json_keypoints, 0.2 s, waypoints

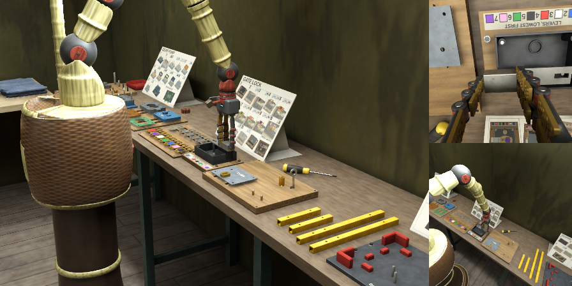R 571 -33 94, 0 0 -100, -24 97 0, 51. Base. Camera -19 -1983 801, 25 91 -33, 96 -27 -1
{"arm": {"points": [571.5, -32.7, 214.1, 579.8, -67.7, 94.3, 562.8, 1.3, 94.0]}, "base": [0.0, 0.0, 0.000]}

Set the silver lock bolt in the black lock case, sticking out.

{"arm": {"points": [571.3, -32.9, 211.5, 578.3, -62.6, 91.5, 563.9, -4.0, 91.4]}, "base": [0.1, -0.1, 0.000]}
